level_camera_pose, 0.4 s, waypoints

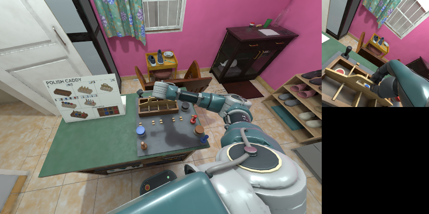R -23 552 463, 0 100 7, -7 -7 100, 0, tips 14 39 125, 24 54 126, 7 55 125, -11 43 56, -22 42 51. Base. Head -22 55. Camera 701, 0 82 57, 100 0 0
R494638366500600507493493600000t500500500i500500500m500500500r500500500l500500500 B500500500 E500500

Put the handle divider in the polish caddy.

R494642366500600507493493600001t502514495i498493497m499493497l501499501 E501500
